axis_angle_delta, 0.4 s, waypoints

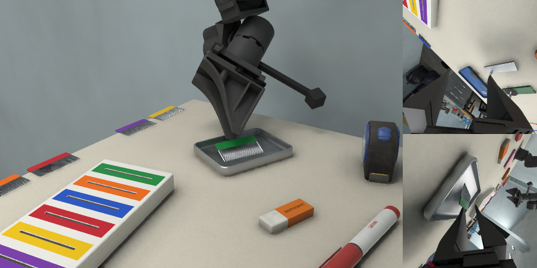R 367 -211 31, -10 86 -50, -62 34 71, 21. L 318 306 106, 55 -11 -83, -46 78 -41, 75. Camera 71 246 272, 56 -72 -41, -79 -61 -3

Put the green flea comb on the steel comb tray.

right position: 0.6 -0.4 0.2; rotation: 0.21 -0.97 0.09 0.4
